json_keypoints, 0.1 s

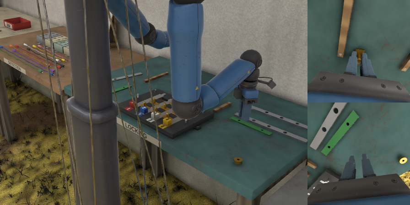R 401 -239 91, 0 0 -100, -56 -83 0, 21. L 629 262 26, -1 0 -100, -8 100 0, 15. Base. Camera -710 -920 769, 61 65 -44, 73 -68 0
{"right": {"points": [401.2, -238.8, 210.7, 412.2, -221.9, 90.6, 389.1, -255.9, 90.7]}, "left": {"points": [629.4, 262.1, 145.7, 627.4, 279.5, 25.8, 630.1, 244.9, 25.7]}, "base": [0.0, 0.0, 0.000]}

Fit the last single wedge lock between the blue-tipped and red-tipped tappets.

{"right": {"points": [401.3, -238.7, 210.7, 412.3, -221.8, 90.6, 389.1, -255.9, 90.7]}, "left": {"points": [629.2, 262.1, 145.1, 627.7, 272.4, 25.1, 629.3, 252.2, 25.0]}, "base": [0.0, -0.2, 0.000]}
